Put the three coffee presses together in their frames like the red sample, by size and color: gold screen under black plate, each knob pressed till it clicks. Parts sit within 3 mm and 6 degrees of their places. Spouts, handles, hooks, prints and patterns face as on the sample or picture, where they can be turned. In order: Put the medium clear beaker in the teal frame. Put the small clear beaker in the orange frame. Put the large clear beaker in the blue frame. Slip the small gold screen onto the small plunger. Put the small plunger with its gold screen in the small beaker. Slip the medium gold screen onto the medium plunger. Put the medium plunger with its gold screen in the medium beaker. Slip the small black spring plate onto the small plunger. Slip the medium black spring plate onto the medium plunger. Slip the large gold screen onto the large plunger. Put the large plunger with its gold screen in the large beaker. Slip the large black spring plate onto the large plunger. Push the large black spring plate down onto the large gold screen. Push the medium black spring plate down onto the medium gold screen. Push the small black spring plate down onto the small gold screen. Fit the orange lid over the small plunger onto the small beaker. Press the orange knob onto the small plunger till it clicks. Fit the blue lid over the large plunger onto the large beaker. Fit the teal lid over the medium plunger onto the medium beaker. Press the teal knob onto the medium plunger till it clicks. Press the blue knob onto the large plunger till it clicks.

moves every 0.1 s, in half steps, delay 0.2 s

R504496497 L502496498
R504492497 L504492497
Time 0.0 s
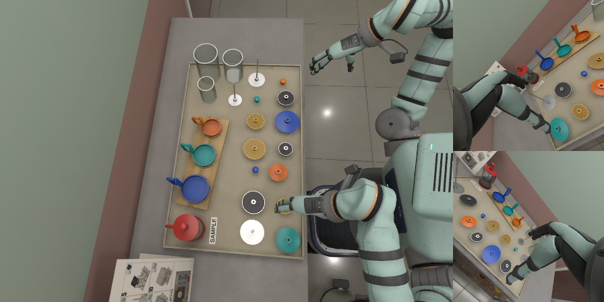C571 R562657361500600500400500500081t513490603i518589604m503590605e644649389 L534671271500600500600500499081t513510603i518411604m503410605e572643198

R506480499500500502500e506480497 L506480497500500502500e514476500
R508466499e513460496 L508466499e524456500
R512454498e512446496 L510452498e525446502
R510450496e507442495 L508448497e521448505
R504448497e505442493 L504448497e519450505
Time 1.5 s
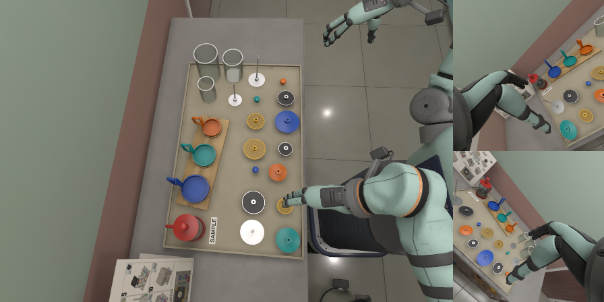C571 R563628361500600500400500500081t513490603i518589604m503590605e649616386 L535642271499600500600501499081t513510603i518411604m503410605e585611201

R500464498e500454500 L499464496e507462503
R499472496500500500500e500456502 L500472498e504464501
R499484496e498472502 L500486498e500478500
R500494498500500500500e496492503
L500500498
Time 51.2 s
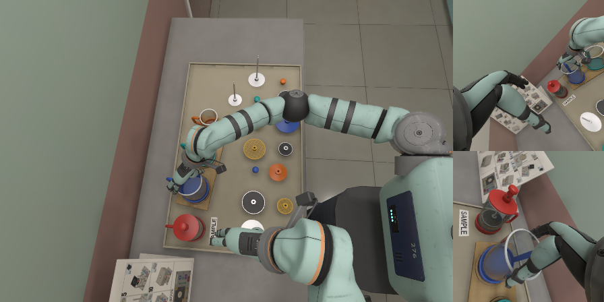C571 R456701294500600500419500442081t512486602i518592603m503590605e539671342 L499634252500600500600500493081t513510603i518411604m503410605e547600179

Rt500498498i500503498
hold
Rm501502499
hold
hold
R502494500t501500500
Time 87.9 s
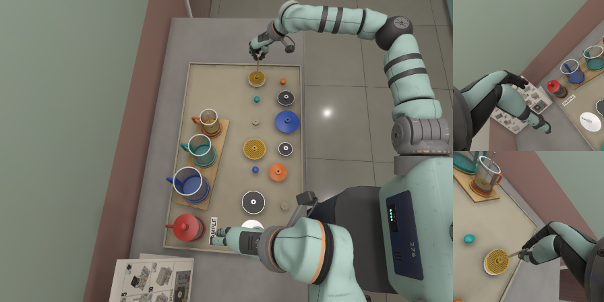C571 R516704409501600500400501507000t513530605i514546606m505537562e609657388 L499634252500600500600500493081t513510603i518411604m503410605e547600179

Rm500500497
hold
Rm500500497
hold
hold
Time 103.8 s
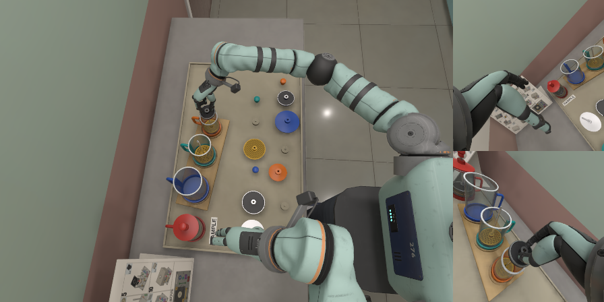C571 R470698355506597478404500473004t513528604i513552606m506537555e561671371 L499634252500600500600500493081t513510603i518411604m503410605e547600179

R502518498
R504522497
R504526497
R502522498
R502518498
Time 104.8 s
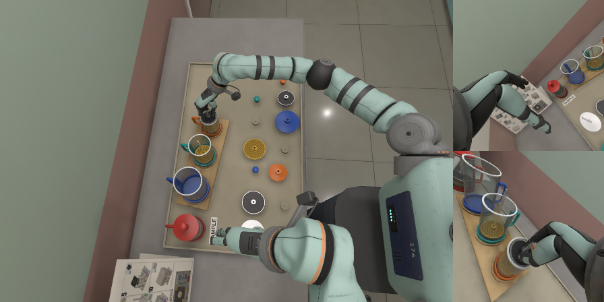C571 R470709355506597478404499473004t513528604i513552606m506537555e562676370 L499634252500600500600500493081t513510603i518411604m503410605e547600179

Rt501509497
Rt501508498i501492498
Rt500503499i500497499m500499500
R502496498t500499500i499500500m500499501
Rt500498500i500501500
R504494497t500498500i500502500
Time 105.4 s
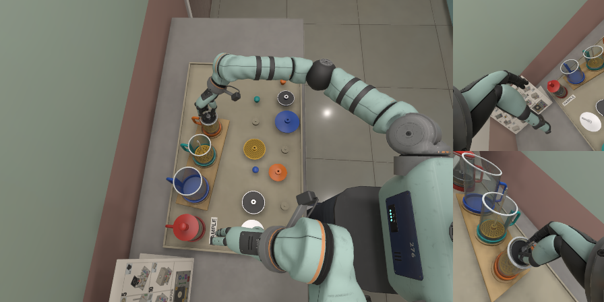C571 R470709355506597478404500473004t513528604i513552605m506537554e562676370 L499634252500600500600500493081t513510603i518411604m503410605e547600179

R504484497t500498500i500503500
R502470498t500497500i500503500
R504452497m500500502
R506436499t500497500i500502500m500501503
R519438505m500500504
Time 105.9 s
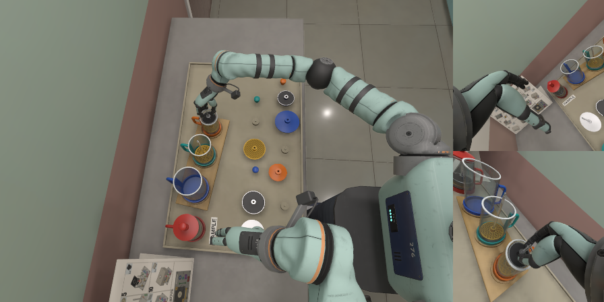C571 R470705355506597478404500473009t513524604i513555605m506537555e562675370 L499634252500600500600500493081t513510603i518411604m503410605e547600179

R539450514500498500500i500501500
R565472524498496500500t500499500i500501500
R589488534498494500500m500500502
R600504540498494498500t500499500
R602516540498494498500i500501500m500500502
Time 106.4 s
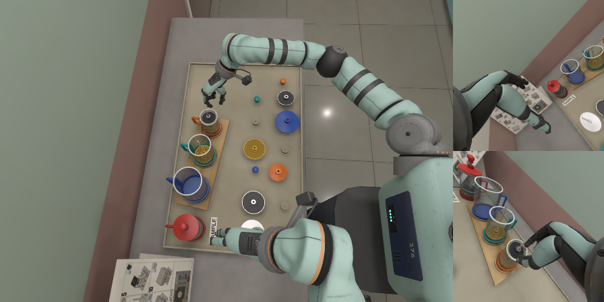C571 R481693359506597478404499471012t513522604i513557605m506537559e569669376 L499634252500600500600500493081t513510603i518411604m503410605e547600180

R600524538498492498500m500500502
R597528537498492498500t500499500
R597532537500492498500
R595536537500492498500
R593542537497492496500
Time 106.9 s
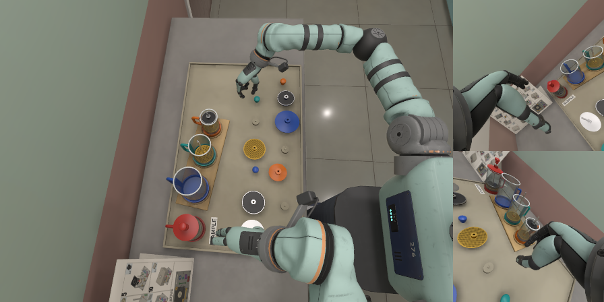C571 R508700370507597477406499465014t513521604i513558605m506537562e596665387 L499634252500600500600500493081t513510603i518411604m503410605e547600179

R593548535497492496500e573516500
R591554534500494498500
R585560535500494498500
R574564528
R558566521500496498500
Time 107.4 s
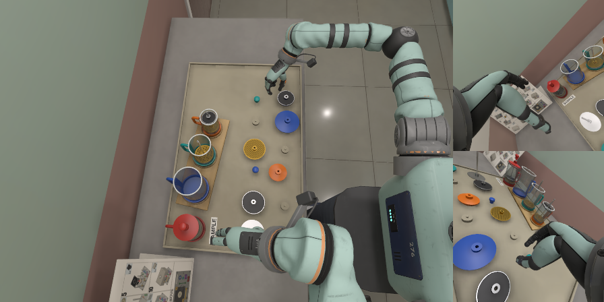C571 R533713381510597477409500459014t513521604i513558605m506537562e618666387 L499634252500600500600500493081t513510603i518411604m503410605e547601179

R537552514
R517536505
R506518499
hold
hold
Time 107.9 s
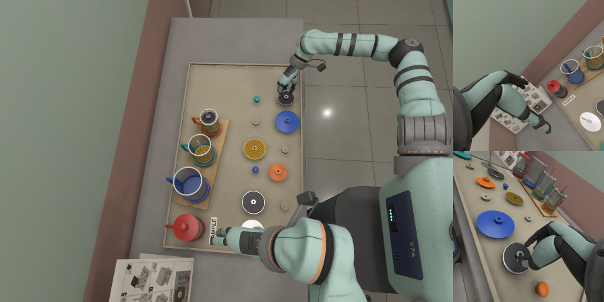C571 R544728385511597477410500457014t513521604i513558605m506537562e627676385 L499634252500600500600500493081t513510603i518411604m503410605e547601179

R504496499
Ri500499500
R504504499t500502500i500497499
R504512499t500500501i500499500
R502514498t500502500i500498500
R502514498t500500501i500501500
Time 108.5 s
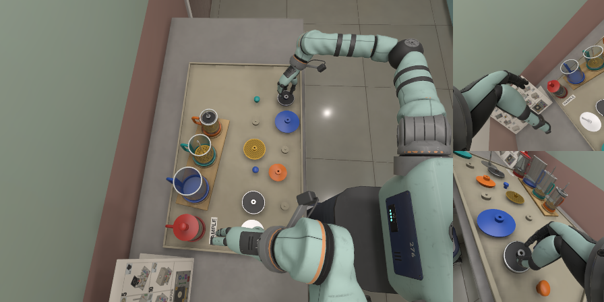C571 R544729385511597477410500457014t513521604i513557605m506537562e627677385 L499634252500600500600500493081t513510603i518411604m503410605e547601180

R502510498t500505500i500496500
R502502498i500496500
Rt500506500
Rt500506500i500496500
Rt500503499i500498499
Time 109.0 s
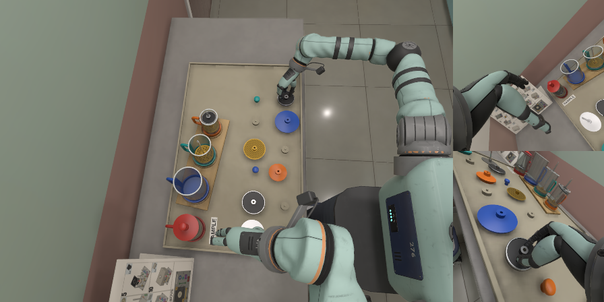C571 R544732385511597477410500457010t513523605i513554605m506537562e627679384 L499634252500600500600500493081t513510603i518411604m503410605e547601180

Rt500506498i501494498m500500499
R502492498t500509497i501491497m500500497
R502480498t500509497i501490497
R499462494t500506498i501494498m500500497
R492448489t500503499i500497500m500500497
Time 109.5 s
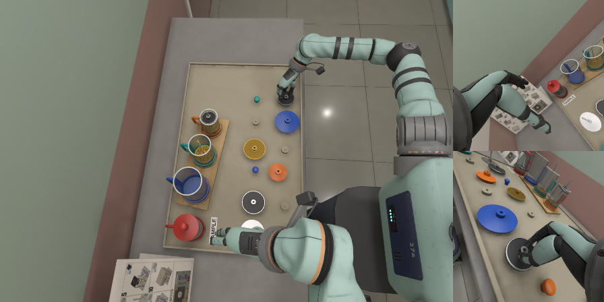C571 R544732385512597477410500457004t513528604i513552605m506537561e627679384 L499634252500600500600500493081t513510603i518411604m503410605e547601180

R476436478
R456428465m500500497
R442430453t501504499i501495499
R433436448
R428442445498500502500t501506499i501494498
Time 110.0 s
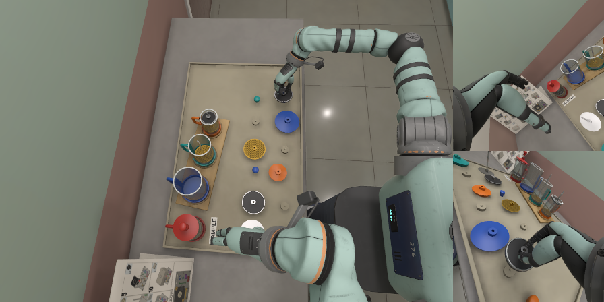C571 R538718381512597477410501457004t513528604i513552605m506537557e623671386 L499634252500600500600500493081t513510603i518411604m503410605e547601179

R427448441t501507498i501493498
R425452441t500509498i501492498m500501499
R423454440i501491497m500501498
R421458438t501511497i502490497
R421462438i502489496
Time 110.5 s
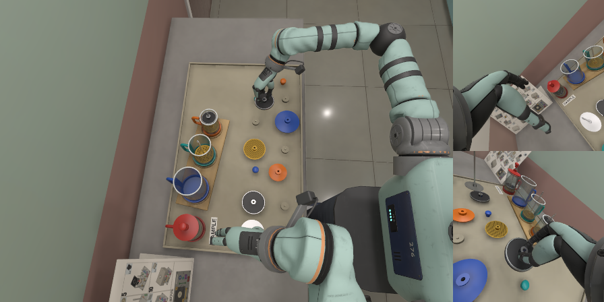C571 R517704366512597477410500457004t513528604i513551605m506537555e605662388 L499634252500600500600500493081t513510603i518411604m503410605e547601180

R419464436
R419466436m500500499
R418468434
R418472434
R418476434
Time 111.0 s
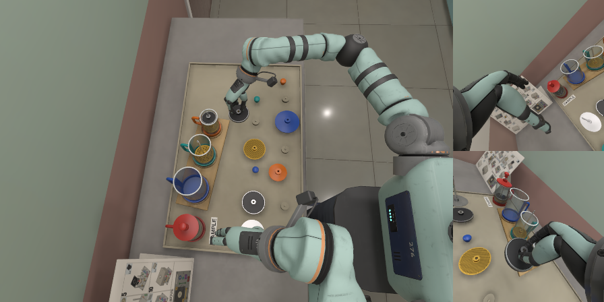C571 R495694350512596476410500457004t513528604i513551605m506538553e580667382 L499634252500600500600500493081t513510603i518411604m503410605e547601180

R418478434
R423484436
R432492442
R452502457
R473508472
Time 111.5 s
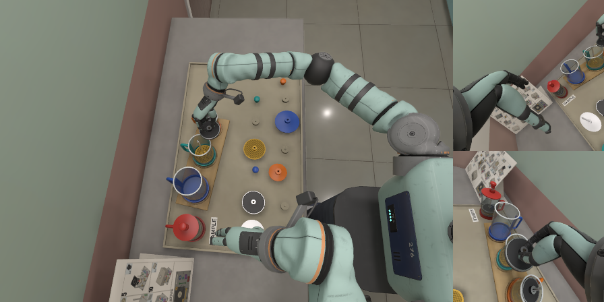C571 R472688333512596476410500456004t513528604i513551605m506538553e556667367 L499634252500600500600500493081t513510603i518411604m503410605e547601180

R490506486t502509497i501492497
Rt501506498i500495498
Rt501504499i500496499m500500501
Rm500499502
R502498498
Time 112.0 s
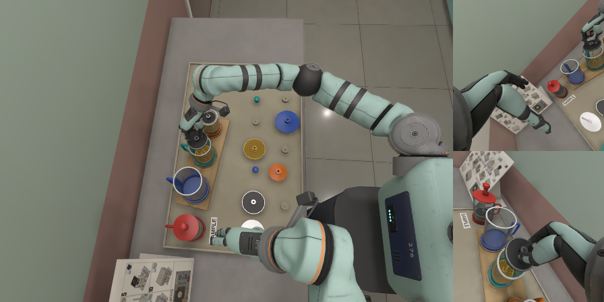C571 R464689327511597476410500457004t514528604i513551605m506538553e549667360 L499634252500600500600500493081t513510603i518411604m503410605e547601180

R502502498502500502500m500499502
R501506496505500503500
R501508496
R502510498
R502510500
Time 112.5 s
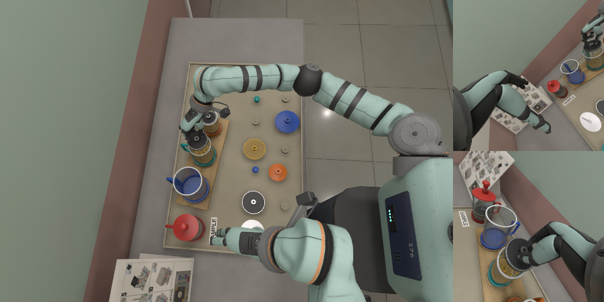C571 R464691327510597478410499457004t514528605i513552605m506537555e549668360 L499634252500600500600500493081t513510603i518411604m503410605e547601180

R504512497
R504514497
R502518498
R502522498
R502526498
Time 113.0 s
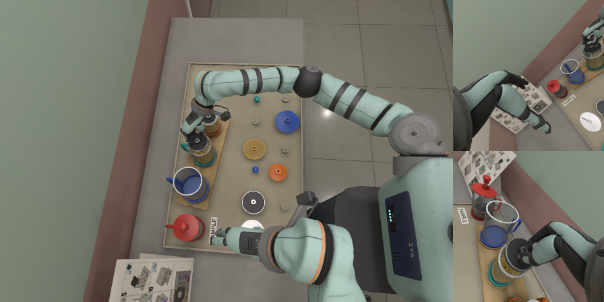C571 R464695327510597478410499457004t514528605i513552605m506537555e550670360 L499634252500600500600500493081t513510603i518411604m503410605e547601180

R502524498
R504518497
R504514497
R502512500t500506498
R502508498t500507498i501494498
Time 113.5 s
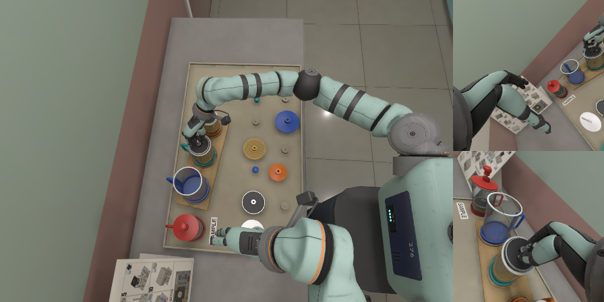C571 R463702327510597478410499457004t514528605i513551605m506537555e550674360 L499634252500600500600500493081t513510603i518411604m503410605e547601180

R502504498t500508498i501493498m499501499
Rt500509497i501491497
Rt500510497m500501498
Rt500509497
Rt500504499i500497499m501500500
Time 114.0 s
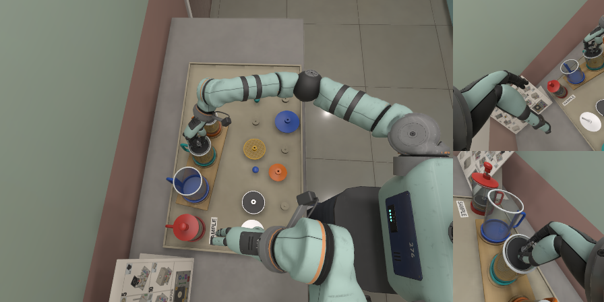C571 R463704327509597478410499457004t514528604i513551605m505538554e550675360 L499634252500600500600500493081t513510603i518411604m503410605e547601180

R502498498t500499500i500501500m500500501
R502496498i500502500
Rt500498500i500502500
R504488497t500498500i500503500
R504476497t500496500i500504500
R502454498t500496500m500499501
R504438497m500500502
R514438500m500500505
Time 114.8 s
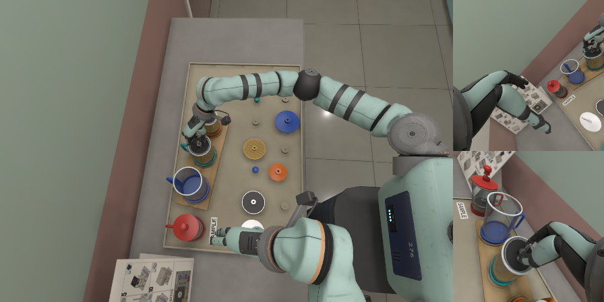C571 R463701327510597478410499457010t514524605i513555605m506538554e550674360 L499634252500600500600500493081t513510603i518411604m503410605e547601180

R525450502498500498500t499499500i499501500m500500505
R545472505495500497500m500500503
R566494507495500497500i500501500m500500502
R581516509493500497500m500500502
R589534512491500495500t500499500i500501500
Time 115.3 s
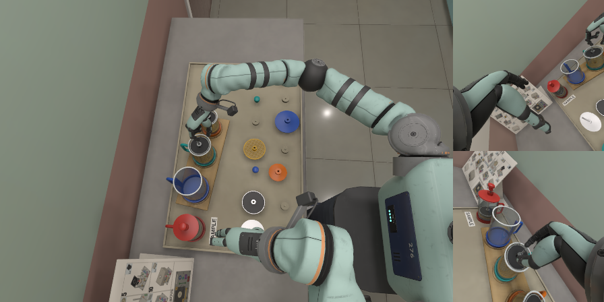C571 R471689328511597477410499457013t513522605i512557605m506537559e553668364 L499634252500600500600500493081t513510603i518411604m503410605e547601180

R587546512491500493500
R583554509491498493500m499500501
R578562507491498493500
R572568506491500493500
R566572507491500495500
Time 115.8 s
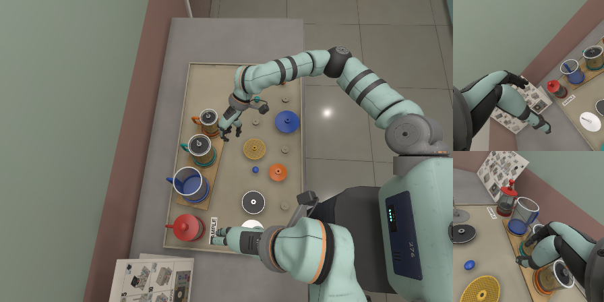C571 R494701331514594469410499457014t513521604i513558605m505537561e573673378 L499634252500600500600500493081t513510603i518411604m503410605e547601180

R560576506491500495500
R547574504
R533568503497498496500
R518552501
R508532499
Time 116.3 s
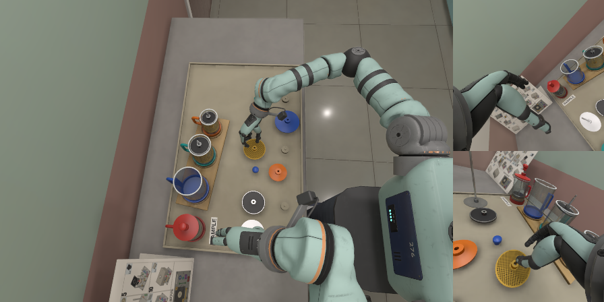C571 R509722332517591463410500457014t513521604i513558605m505537562e590681383 L499634252500600500600500493081t513510603i518411604m503410605e547601180

R502514498500500500500
hold
hold
R504504497t500501500
R504512497t500504500i500498500
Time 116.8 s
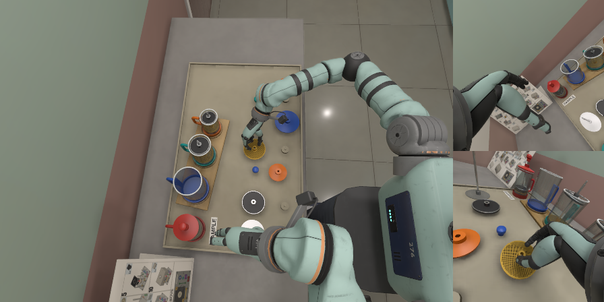C571 R510729333519591462410500457014t513521604i513558605m505537562e592685382 L499634252500600500600500493081t513510603i518411604m503410605e547601180

R502514500498500500500t500508499i501494499m500500499
R502514498t500503500i500496500m500500501
R502508498t500504500i500497500
Rt500503501i500498501
R504498497i500497500
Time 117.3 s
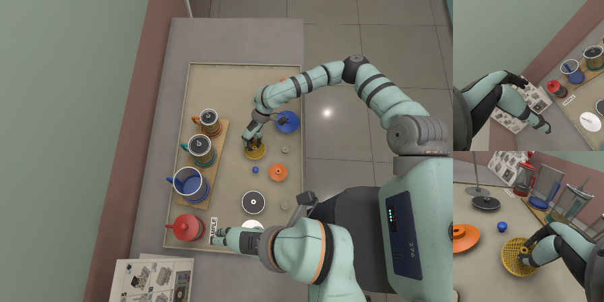C571 R511733333519590461410500457007t513526604i513554605m505537562e593688381 L499634252500600500600500493081t513510603i518411604m503410605e547601180

Ri500496500
Rt500503499i500497499
R502498498t500508497i501493498m500500498
R502490498t501512495i502489496m500500497
R502478498t500510496i501491497
R501462496t500506498i501494498m500500497
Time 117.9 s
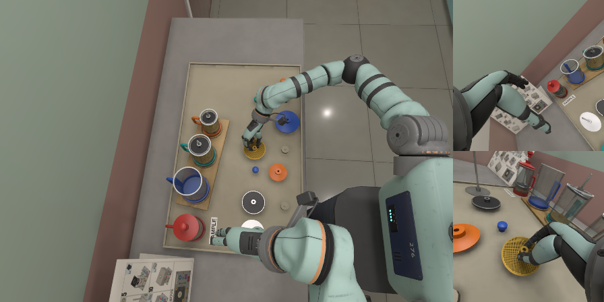C571 R511733333519590462410500457004t513528605i513553605m505537562e593688381 L499634252500600500600500493081t513510603i518411604m503410605e547601180

R502448489t500504499i500495499
R500432478m500500497
R500418464t501505499
R499418447t501507498i501494498m500500497
R497424434t501509498i501493498
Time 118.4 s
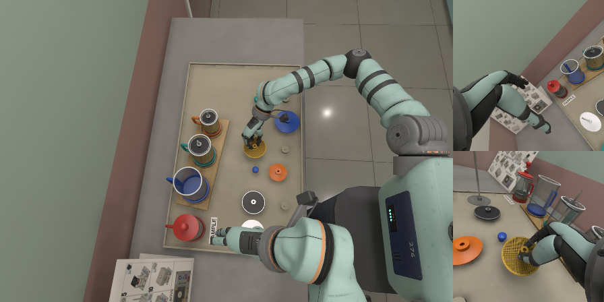C571 R511722330518591462410500457004t513528604i513552605m505537558e592681383 L499634252500600500600500493081t513510603i518411604m503410605e547601180

R497432421500500500500i501491497m500500498
R496438415t501511497m500500498
R498444413t501511496i502489496m500500498
R497450409
R497456407e433500464
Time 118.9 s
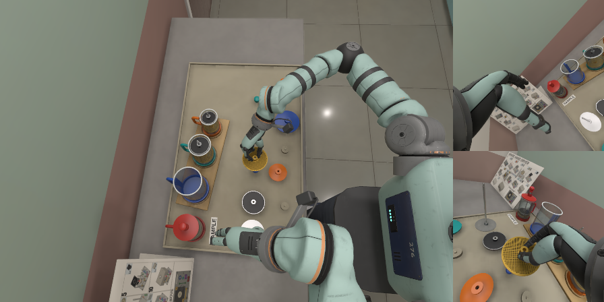C571 R509702312518591462410500457003t513529605i513552605m505537555e581673382 L499634252500600500600500493081t513510603i518411604m503410605e547601180

R497460405m500501499e430502457
R498466403e429500451
R498470401
R496474399
R496480401
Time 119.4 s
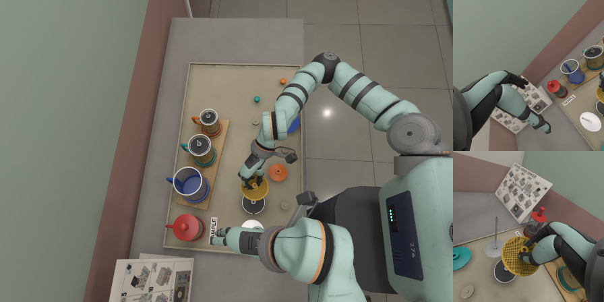C571 R508691286519591462410500457003t513529604i513551605m505538553e562672371 L499634252500600500600500493081t513510603i518411604m503410605e547600180

R498488411
R499498423
R500506449
R502510473
R503506491t500510497i501492498
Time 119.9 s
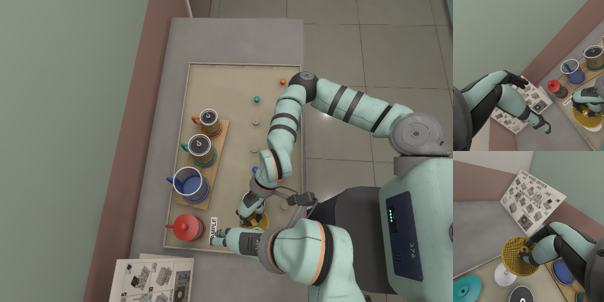C571 R506688261519591462410500457004t513529604i513551605m505538553e545670354 L499634251500600500600500493081t513510603i518411604m503410605e547600180

R502500500t500506499i500495499
Rt500505499i500496499m500499501
Rm500499502
hold
Rm500500502
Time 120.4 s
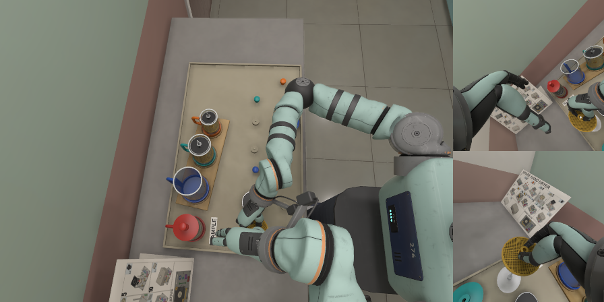C571 R506690258518591462410500457004t513529605i513552605m505538553e544671352 L499634252500600500600500493081t513510603i518411604m503410605e547600180

R504500499
R504506499
R502510502
R502512500
R504512499
